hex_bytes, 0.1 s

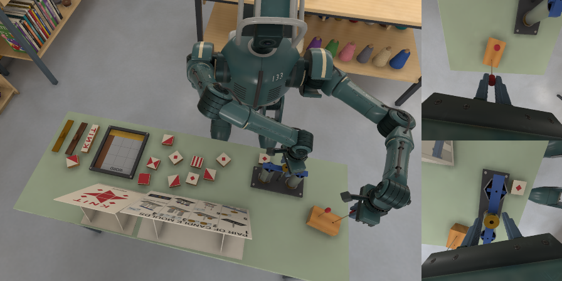R 276 943 379, 0 100 0, -17 0 99, 46. L 462 889 198, -1 100 -1, 39 1 92, 15. Base. Camera 1890, -1 88 47, 100 1 0

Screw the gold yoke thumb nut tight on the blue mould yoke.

82E80076B80080080095C80F80C7F3800800800FFF800800800
